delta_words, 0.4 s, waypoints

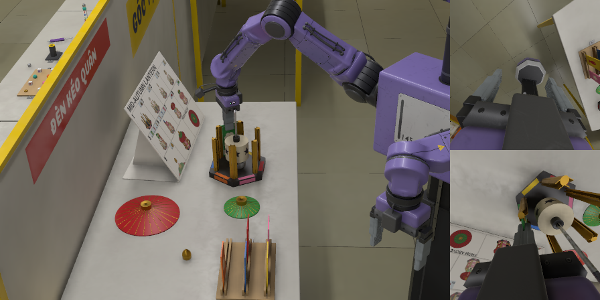R -41 1106 1878, 0 100 0, 35 0 -94, 2. L 304 912 1027, 0 100 0, -69 0 73, 94. Base. Camera 1239, -3 54 84, 100 5 0

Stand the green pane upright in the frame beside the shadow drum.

R right 1 down 1 near 1 tipaway 0 open 13 L right 0 B500500500
